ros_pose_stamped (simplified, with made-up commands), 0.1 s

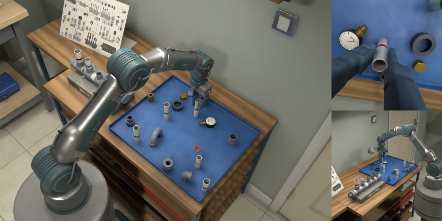R 683 -101 89, 0 0 -100, 11 99 0, 20. Base. Camera -138 -607 1209, 48 40 -78, 65 -76 1
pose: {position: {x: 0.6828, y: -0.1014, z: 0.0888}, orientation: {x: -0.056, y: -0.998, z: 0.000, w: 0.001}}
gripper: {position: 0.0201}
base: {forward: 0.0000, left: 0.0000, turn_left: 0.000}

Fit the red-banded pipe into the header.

pose: {position: {x: 0.6750, y: -0.0796, z: 0.1144}, orientation: {x: -0.073, y: -0.997, z: 0.000, w: 0.001}}
gripper: {position: 0.0002}
